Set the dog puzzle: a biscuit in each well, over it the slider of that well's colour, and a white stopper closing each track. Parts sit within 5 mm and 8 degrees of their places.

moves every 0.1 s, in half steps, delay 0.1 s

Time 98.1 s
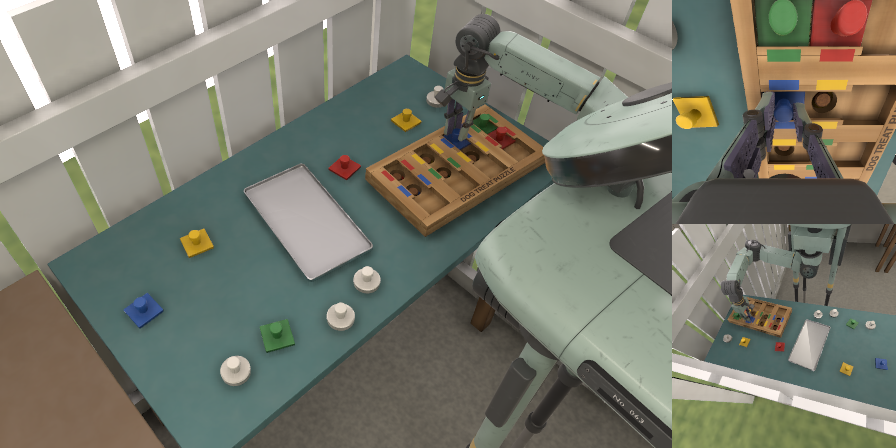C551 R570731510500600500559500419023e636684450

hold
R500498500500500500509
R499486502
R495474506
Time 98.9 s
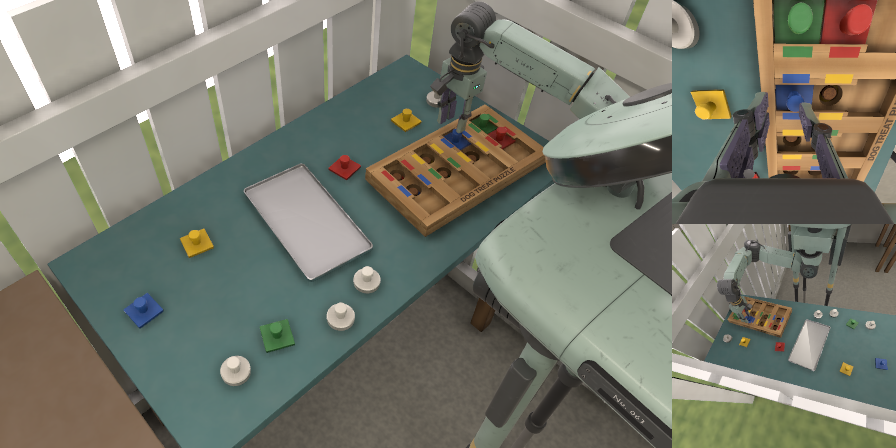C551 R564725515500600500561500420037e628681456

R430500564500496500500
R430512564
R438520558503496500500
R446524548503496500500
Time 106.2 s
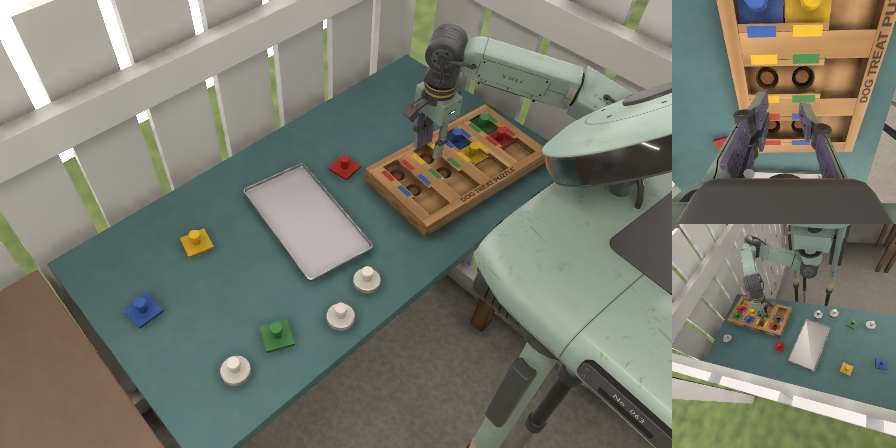C551 R548722486500600500558500418036e632676451

R393500456500502500500
R396504459e420494545
R396504459499502502500e416512550
R393506459e410508544
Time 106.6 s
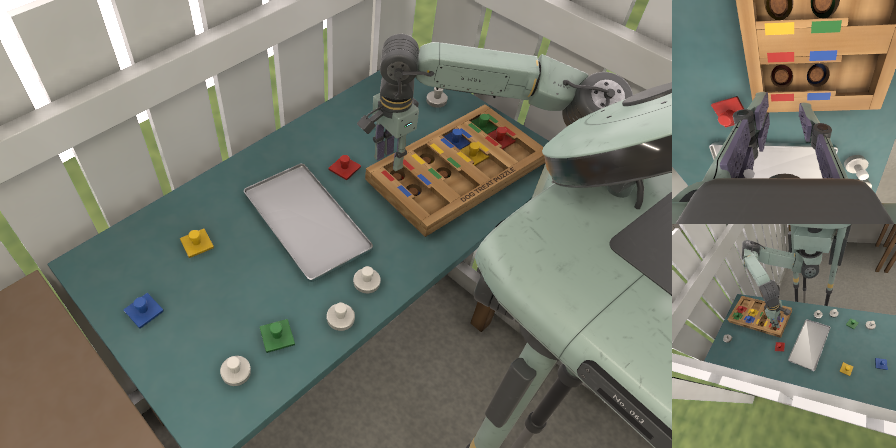C551 R523722477501600500556500417036e611673463

R393506456500502503500e406494533
R396506459502504501500e404492526
R396508459e398516531
R394508458e396522527
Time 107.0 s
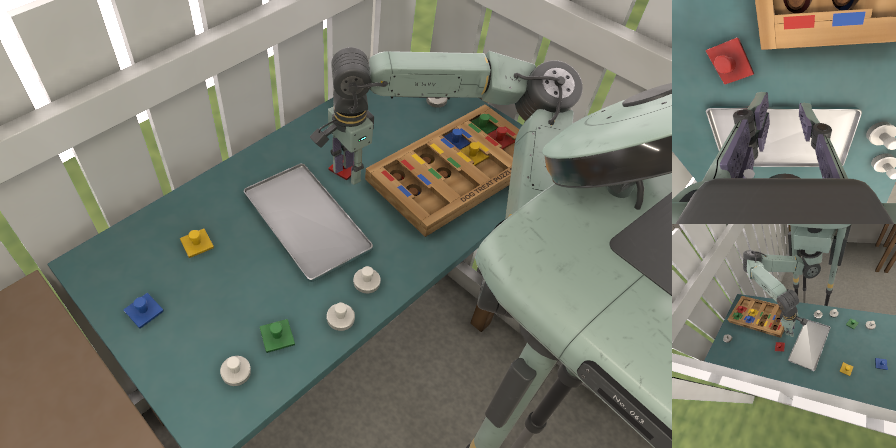C551 R504724469501600500555500416036e596672468

R394508458500502503500
R394508458
R394510458502502501500
R396508459500502500500
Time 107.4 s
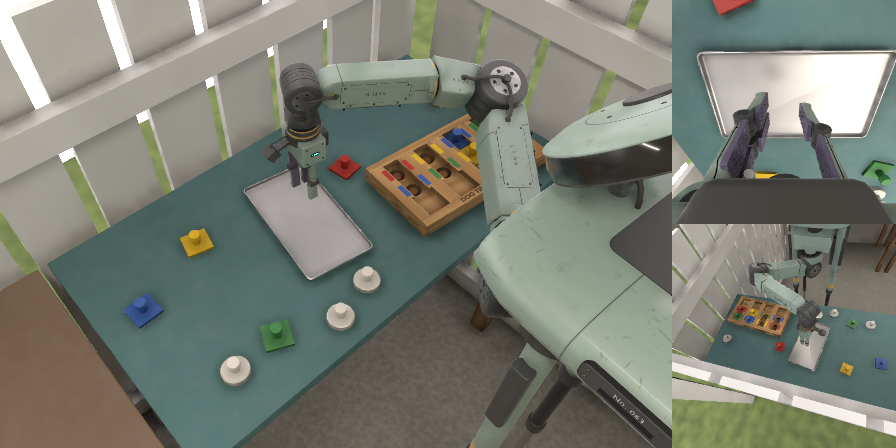C551 R479726459501600500553500416036e567674471

R393506459499502502500
R393508459500502503500
R392508458500502503500
R394508458502504501500
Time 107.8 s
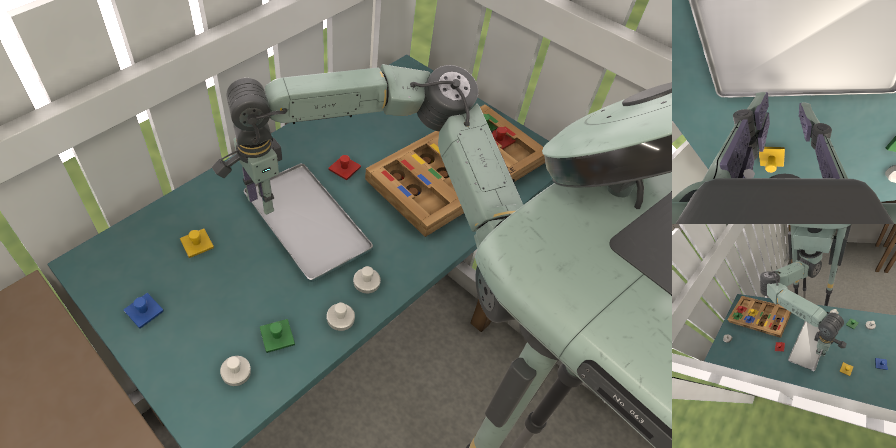C551 R459727451501600500552499415036e550675468

R393506459
R397506460500502503500
R408506464500502503500
R419506468
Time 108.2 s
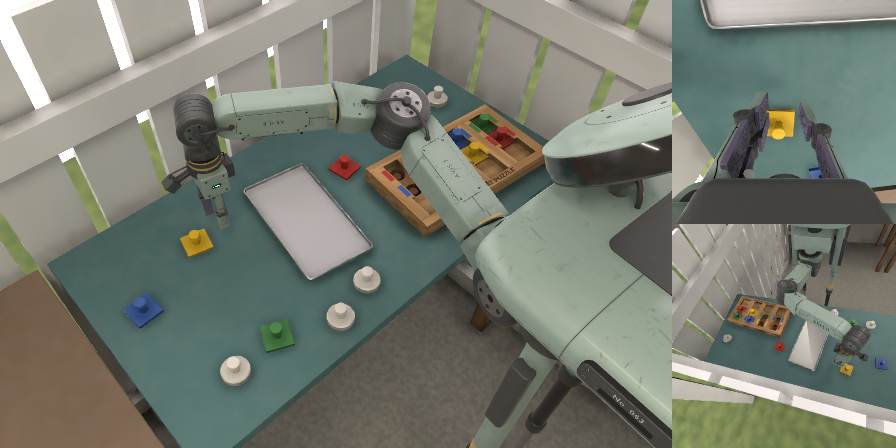C551 R435729441501600499550499414036e523678455

R443504481
R465502489
R486502498
hold
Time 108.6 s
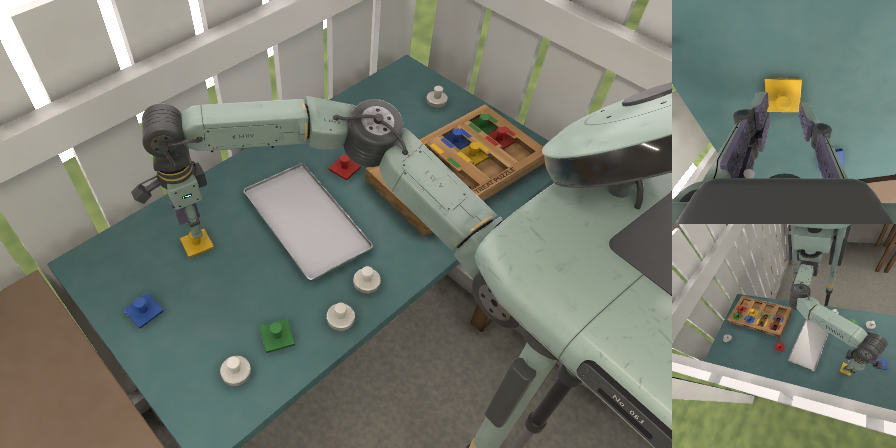C551 R427730438501600500550500413036e515680449

hold
hold
hold
R500498500500502500500
R499508502
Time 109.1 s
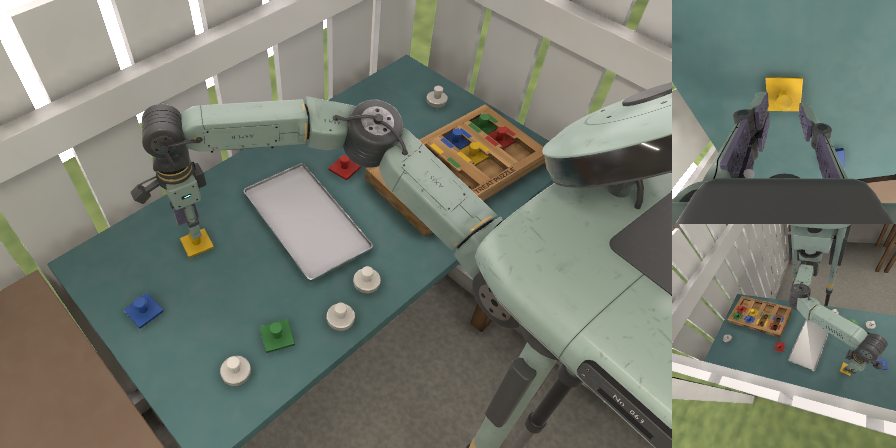C551 R427730438500600500550500413036e516679449

R499526502
R499538502
R500534500
R500522500500502500481
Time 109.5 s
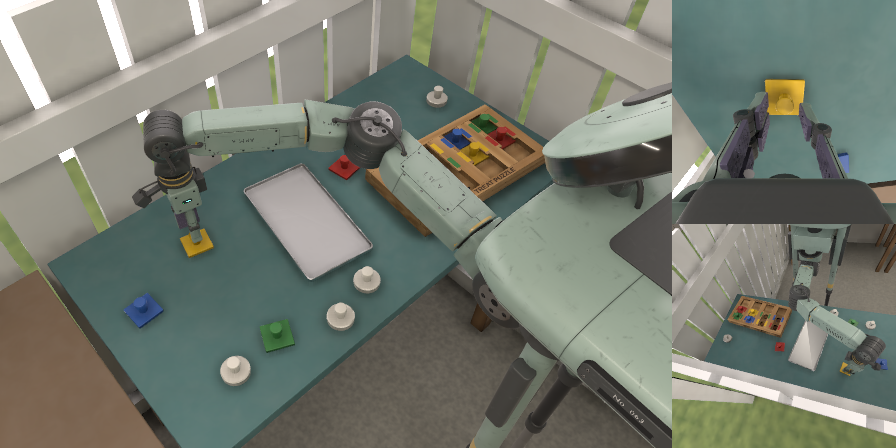C551 R426734438500600500549500413036e515681450

R500512500
R500504500500500500500
hold
hold
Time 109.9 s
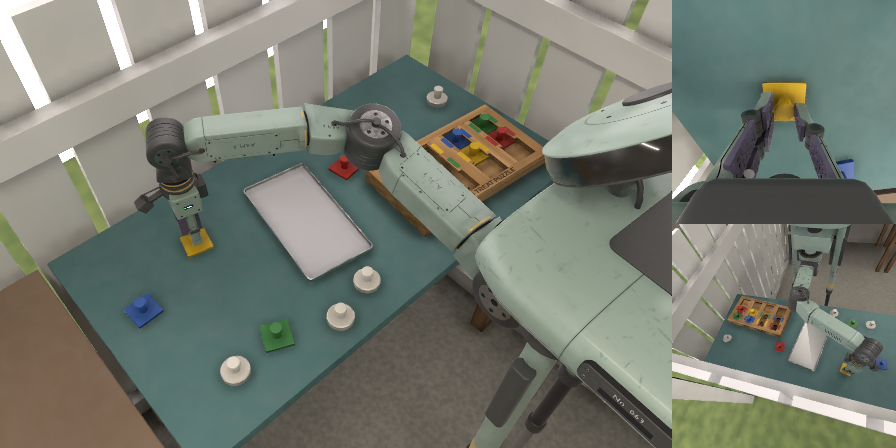C551 R426737438500600500549500413022e516683451

hold
R507496501500500500494
R517490504
R541482511
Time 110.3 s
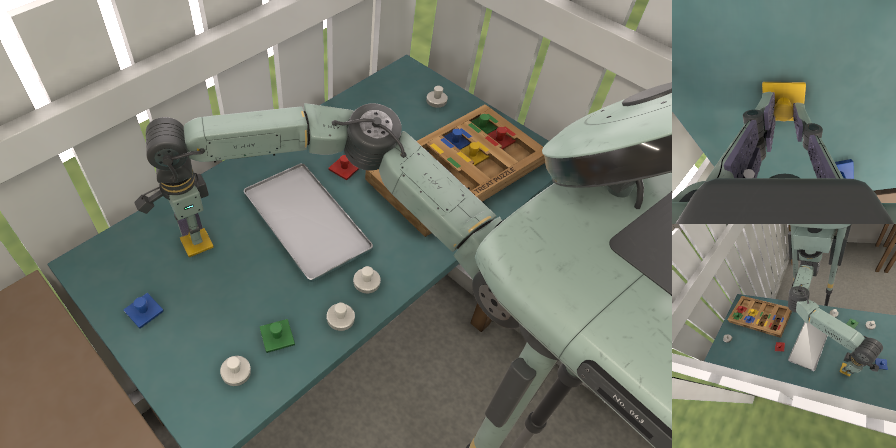C551 R427737438500600500549500413021e516683451

R568478518500498500500
R591474525500496500500
R605474528
R612474529498498499500
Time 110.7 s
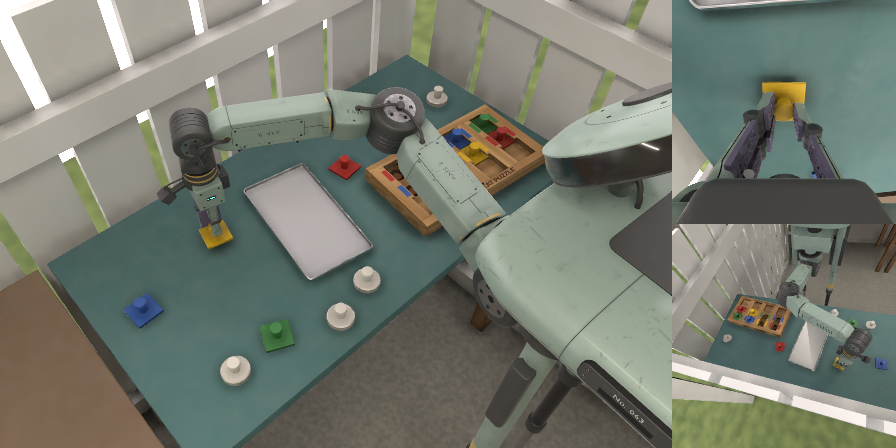C551 R439733442499600501550501413021e528678459

R613476528
R613480528500496497500
R614482529500496497500
R613484530
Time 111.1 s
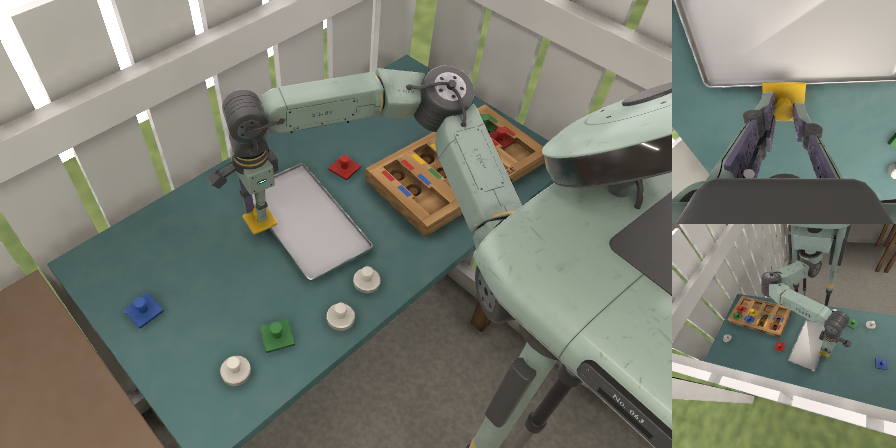C551 R466728448499600501552501415021e557673469

R613486530498498499500
R612488529498496499500
R612490529
R614490529500498497500
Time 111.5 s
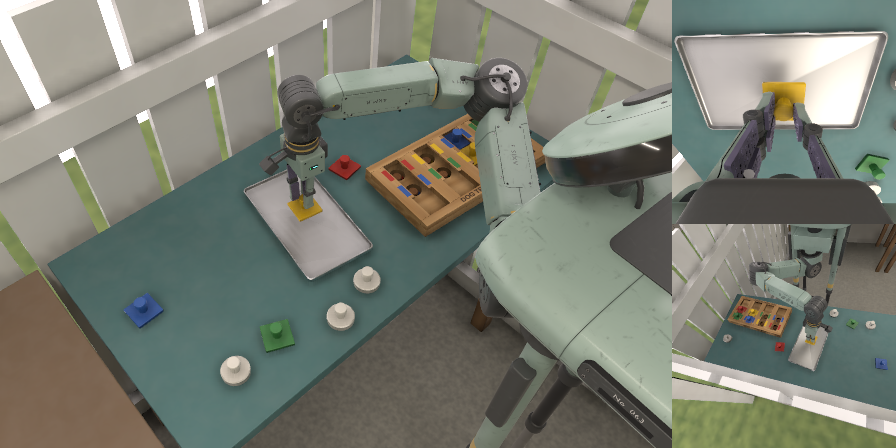C551 R489725454499600501554501416021e581673471

R613490528500498497500
R612492529498496499500
R615494532498496499500
R615496532
